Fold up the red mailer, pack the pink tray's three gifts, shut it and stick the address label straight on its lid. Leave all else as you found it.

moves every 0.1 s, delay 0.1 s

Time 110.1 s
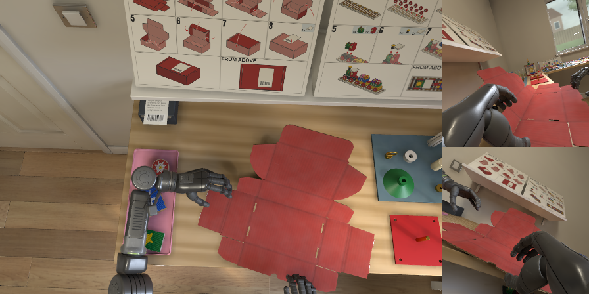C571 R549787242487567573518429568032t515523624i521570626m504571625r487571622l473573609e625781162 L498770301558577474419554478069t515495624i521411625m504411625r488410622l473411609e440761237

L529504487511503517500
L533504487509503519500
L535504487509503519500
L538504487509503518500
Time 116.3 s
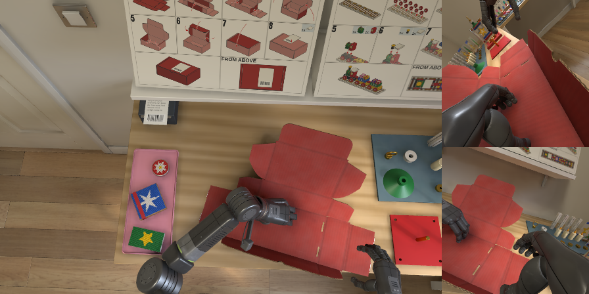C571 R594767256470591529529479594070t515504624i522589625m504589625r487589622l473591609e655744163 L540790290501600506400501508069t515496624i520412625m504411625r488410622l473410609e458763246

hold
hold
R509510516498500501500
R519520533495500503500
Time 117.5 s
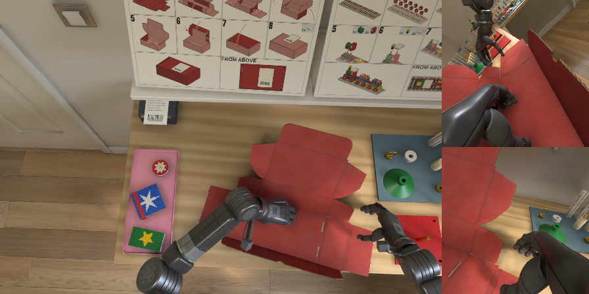C571 R608789290459590512528500596070t515504624i522589625m504589625r487589622l473591609e643746185 L540790290501600506400501509069t515496624i521412625m504411625r488410622l473410609e458763246

R471500506
R469500500500500499500
R473500487499500495500e499500501
R476499473497500491500e506497495
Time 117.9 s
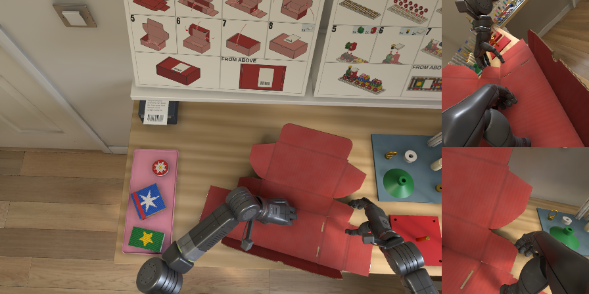C571 R599789291460591512528500596070t515504624i522589625m504589625r487590622l473591609e640747188 L540790290501600506400501509069t515496624i521412625m504411625r488410622l473410609e458763246

R477493466496500486500
R472488469495500484500t500503500i500498500m500498500r500498500l500498501
R465488481495499484500t500505500i500495501m500499500r500494500l500494501
R458491493496499486500t500512500i500492501m500497500
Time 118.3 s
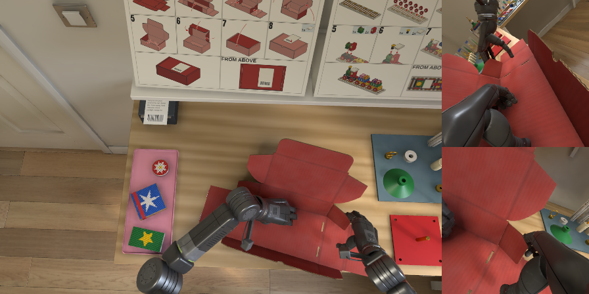C571 R589786279479598507528499596067t515506624i521588625m504588625r487588622l473588609e640745189 L540790290501600506400501509070t515497624i520412625m504411625r488410622l473410609e458763246

R456498504499499491500t501520499i500489500m500495499r500496500
R458504512502499495500t501522497i500487499m500492499r500497500l500499499e470502526
R465511520504499498500t501521496i500485498m500490499e470505522
R475513523504500499500t499493501i500499501m500499501r500498500l500499500e474505517
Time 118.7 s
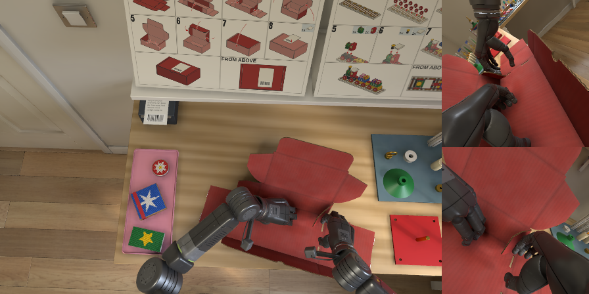C571 R573787282488599508528496596032t516530622i521573624m504580624r487583622l473584609e629745199 L540790290501600506400501509069t515496624i520412625m504411625r488410622l473410609e459763246

R494504509501500500500i500504501m500497501r500495500l499495500
R514491491498500501500m500498501
R532486484496500501500
R540489484495501501500m500499500
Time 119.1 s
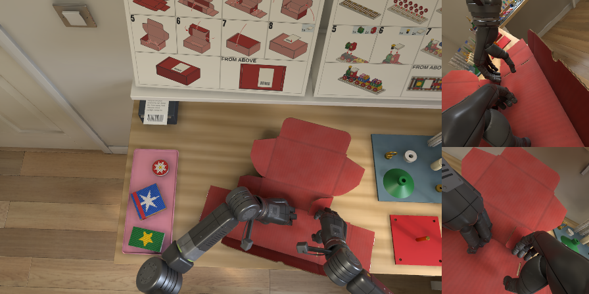C571 R574786283488599508528496596044t515518624i521576625m504577625r487578622l472580609e628745200 L540790290501600506400501509069t515496624i521412625m504411625r488410622l473410609e459763246

R541496475497504501500
R539500462498509501500e533500466
R532505449499513500500e532504462
R525506446500515500500e526505463
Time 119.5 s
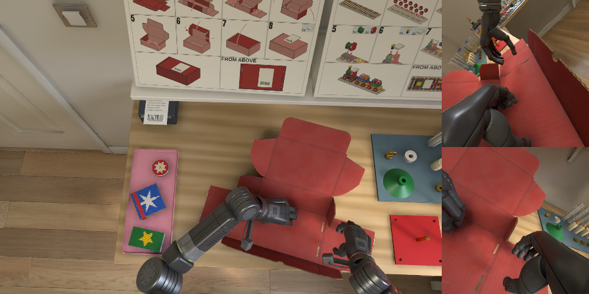C571 R591785269487599505537500593045t515517625i521577625m504577625r487578622l472579609e643744186 L540790290501600506400501509069t515496624i521412625m504411625r488410622l473410609e458763246

R518510449500515500500e519508467
R512510457500513500500
R498508473499510500500
R485504486499507500500
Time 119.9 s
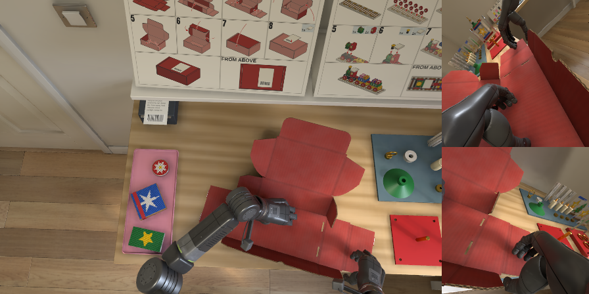C571 R596788253488599508552499586045t515517625i521577625m504577625r487578622l472579609e648747177 L540790290501600506400501508069t515496624i520412625m504411625r488410622l473410609e458763246

R477501497499504500500
R478500503499503500500
R487499515
R497497527
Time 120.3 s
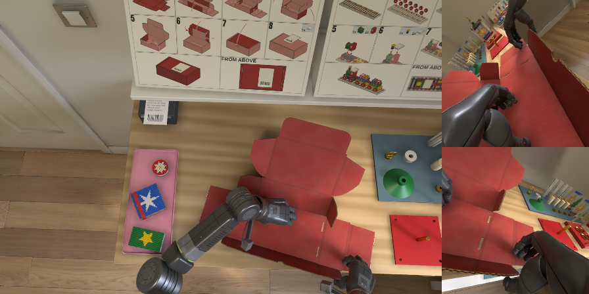C571 R588789253488599508557500582045t515517625i521577625m504577625r487578622l472579609e643750182 L540790290501600506400501508069t515496624i520412625m504411625r488410622l473410609e459763246

R501495535e490492519
R497493535i500497500m500497500r500497500l500496500
R485493527500497500500t501504500i500498500m500499500r500494500l500494500
R473495518500495500500t502514498i500494499m500497499r500494500
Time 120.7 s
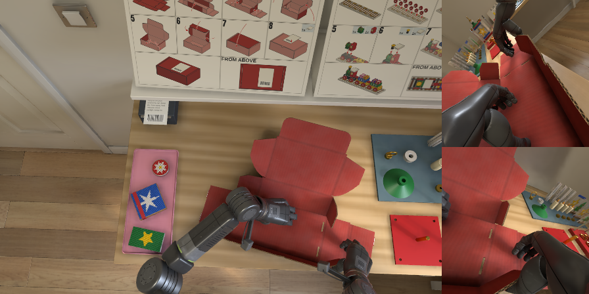C571 R586787266488599507556501583043t514517624i521575625m504575625r487575622l472576609e638748190 L540790290501600506400501508069t515496624i520412625m504411625r488410622l473410609e458763246

R466498512500491500500t502525494i500488497m500494498r500497500l500499500
R464499510500487500500t503530491i500484497m500491498
R467500507499484500500t502519494i500489498m500492499r500501500e488497513
R469502505499483501500t500480505i500508502m500502501e490496511
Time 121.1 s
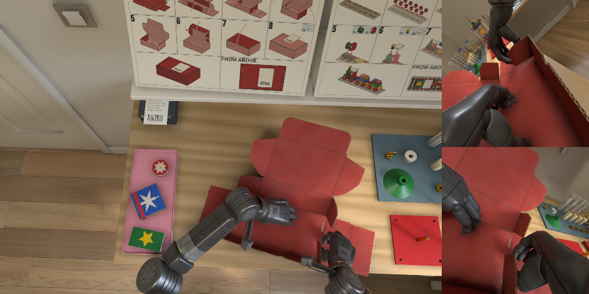C571 R575786269487599505545501589007t516543618i521562623m504568624r487572622l472575609e633748195 L540790290501600506400501508069t515496624i520412625m504411625r488410622l473410609e459763246

R471505501497483502500t499468508m500505502
R475506497496484502500t499467506
R498501496499490500500t500478502
R520492498503495499500
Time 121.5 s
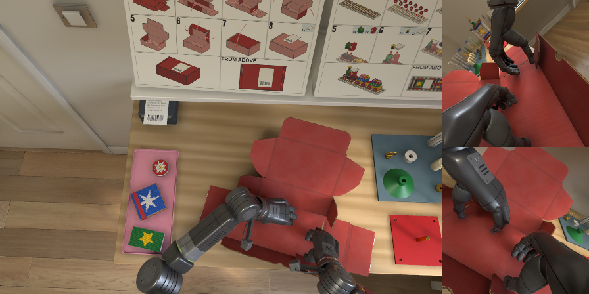C571 R565788269485599499523505597041t515516625i521572625m504572625r487573622l472575609e630747198 L540790290501600506400501508069t515496624i521412625m504411625r488410622l473410609e459763246

R525474498504496499500t500491500
R517457497503493500500t500494499i500505500m500505500r500504500l500504500
R508452496502487500500t500497499r500505500l500505500e517473497
R508459496501483499500t500506500r500504500
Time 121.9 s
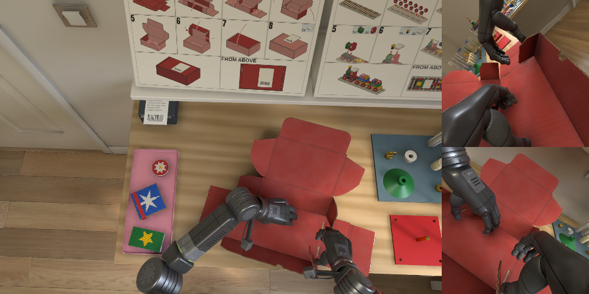C571 R572775268486599502514500599055t515506625i521575625m504576625r487576622l472578609e637740195 L540790290501600506400501508069t515496624i520412625m504411625r488410622l473410609e458763246

R512472495501481499500t500510500
R517482494501480499500t500510500
R522488493502480499500
R525491492502480499500
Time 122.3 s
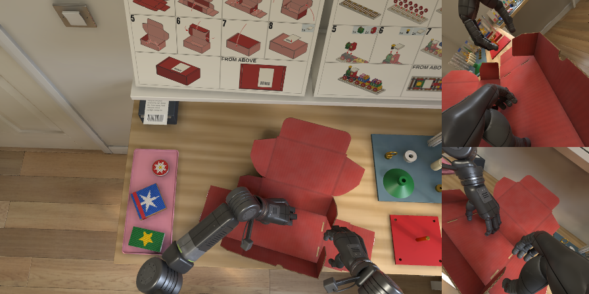C571 R577767266487599500491499600047t515515625i521577625m504577625r487577622l472580609e643735191 L540790290501600506400501509069t515496624i520412625m504411625r488410622l473410609e459763246

R526494492502479499500
R525496493502479499500
R523499494502479499500
R522501496502480499500
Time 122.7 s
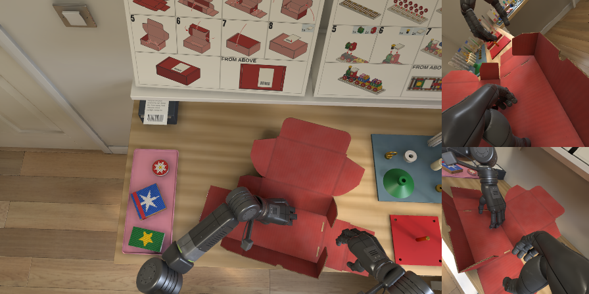C571 R586765263489599500464496593046t515516625i521577625m504577625r487577622l472580609e650733183 L540790290501600506400501509069t515496624i520412625m504411625r488410622l473410609e458763246

R522502497502480499500
R522503499502480499500
R522505501502479499500
R522507503503479499500
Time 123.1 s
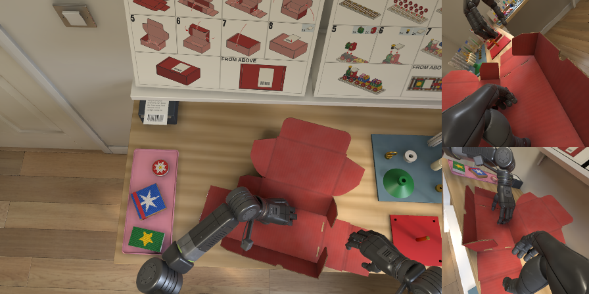C571 R596766262490600500438494578046t515516625i521577625m504577625r487577622l472580609e653734178 L540790290501600506400501508069t515496624i520412625m504411625r488410622l473410609e458763246

R521509504503479499500
R521510505503480499500e497502504
R521511506503480499500
R522513507503480498500
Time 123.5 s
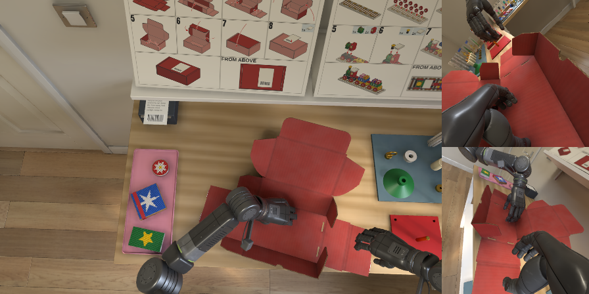C571 R603769264491600501421492561046t515516625i521577625m504577625r487577622l472580609e652735178 L540790290501600506400501509069t515496624i520412625m504411625r488410622l473410609e458763246

R521516508503479499500
R519516508503480499500
R512511505503487500500
R505504502
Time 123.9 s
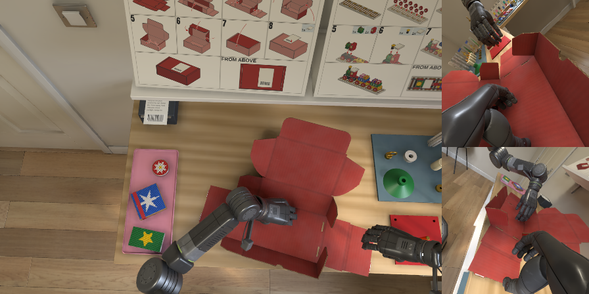C571 R611775267491600503407491537046t515516625i521577625m504577625r487577622l472580609e647737184 L540790290501600506400501509070t515496624i521412625m504411625r488410622l473410609e458763246

hold
R500499500500500499500
hold
Rt500499500i500502501m500499500
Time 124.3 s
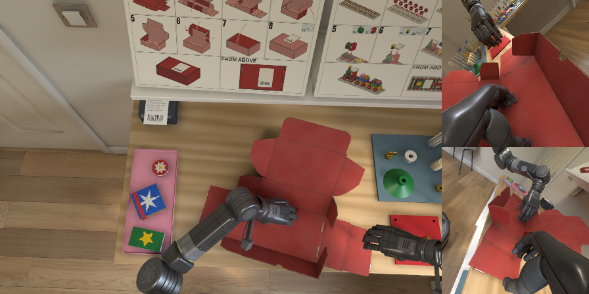C571 R612775267492600503407491536046t515516625i521577625m504577625r487577622l472580609e647737184 L540790290501600506400501509069t515496624i521412625m504411625r488410622l473410609e458763246

Rt500494501i499509502m500490495r500494498l500498500
Rt500483501i497519501m501475479r501477487l503484497
Rt500476499i495522499m502469460r502466467l506464481
Rt500478497i496519496m501480461r502471453l506463463
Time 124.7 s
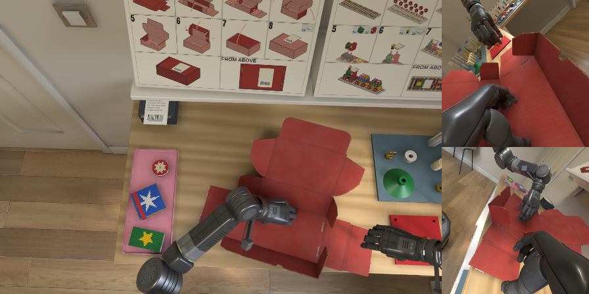C571 R612775267492600503407491536057t515501626i518595627m505552604r488554607l475561605e647737184 L540790290501600506400501509069t515496624i521412625m504411625r488410622l473410609e458763246

Ri498511497m501492475r502485463l504478456
Ri499505498m501498490r501497481l502494472
Rm500499494
Rm500500495r500500498
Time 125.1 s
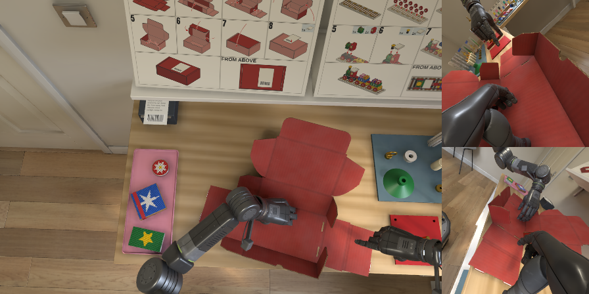C571 R612775267492600503407491536072t515488623i516606624m506543579r490539571l479538563e647737184 L540790290501600506400501509069t515496624i521412625m504411625r488410622l473410609e458763246

Rr500500498l500500498
Rr500500498
Rr500500498
Rr500500498l500500499
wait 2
R499518500t500508502i500492502r500501499
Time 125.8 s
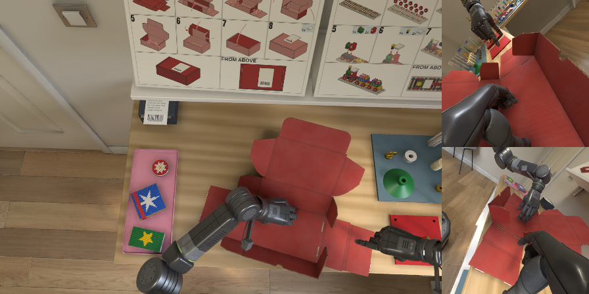C571 R612775267492600503407491536072t515488623i515606623m506544574r490539567l479538560e647737184 L540790290501600506400501509069t515496624i521412625m504411625r488410622l473410609e458763246

R498535500t500513502i500485502
R498546499t500515500i500482496
R499541500t500512496i500486492e494515499
R498531501t500510490i500488484
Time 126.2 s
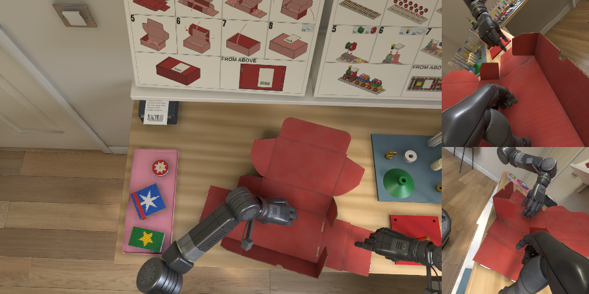C571 R612786267492600503407491536053t515500625i515591625m506544574r490540566l479538560e646742184 L540790290501600506400501509070t515496624i521412625m504411625r488410622l473410609e458763246

R498521501t501512484i501491487
R493519501t499511488i500497493
R490512502t500507492i500498497
R488505503t500501500i500499500l500501499
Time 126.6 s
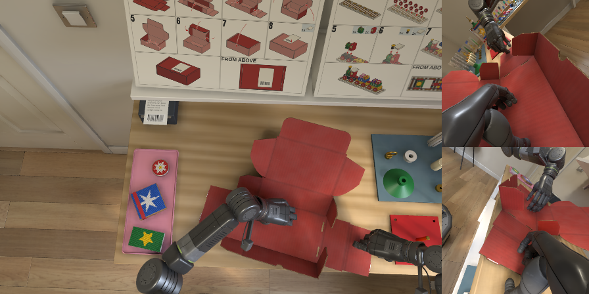C571 R611794267493600503407492536031t516514609i516578609m506544574r490540566l479538560e644745184 L540790290501600506400501508069t515496624i520412625m504411625r488410622l473410609e459763246

R488502503t501505500i501494497m500500498r500500498l500501498
R490495502499500499500t501501500i500500499m500499500r499500500l500500499
R492488502498500497500i500501500r500500501
R489481503498500496500t501502499m500500501r500500501l500500501
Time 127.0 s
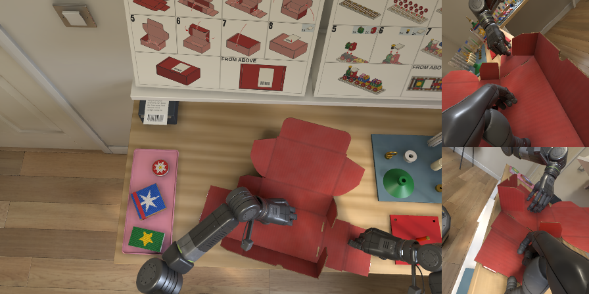C571 R608794268494600502407494536029t515515608i516575607m506543574r490540565l479539559e643744186 L540790290501600506400501508070t515497624i520413625m504411625r488410622l473410609e458763246

R485478503498500496500
R481480504498500495500t501504497
R479482505498499495500t501505497
R476484506498499495500
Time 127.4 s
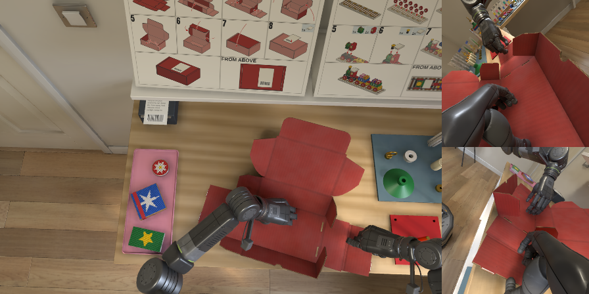C571 R605787269501600500407501537032t517514608i516577608m506544574r490540566l479539560e643740189 L540790290502600506400501509070t514499624i520415625m504411625r488410622l473410609e458763246

R474487506498499495500t499506496
R471491507498500495500t499507496
R474495506498500496500
R490503501499499500500t498507497e498499503
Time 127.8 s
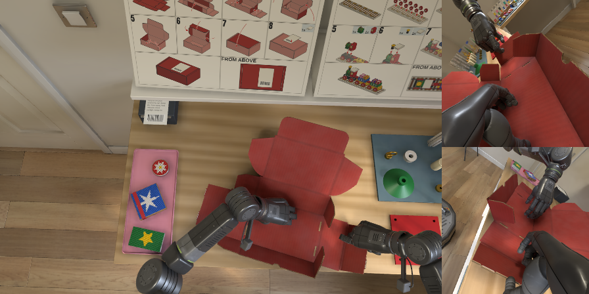C571 R599781271509600498408509537029t517516607i516577608m506544574r490540566l479539560e640736194 L540790290502600506400502508069t514499624i520418625m504411625r488410622l473410609e458763246

R510511496500499504500e508505490
R525510492501500506500
R528503492501500506500t499500499
R529490492503500507500t499499500
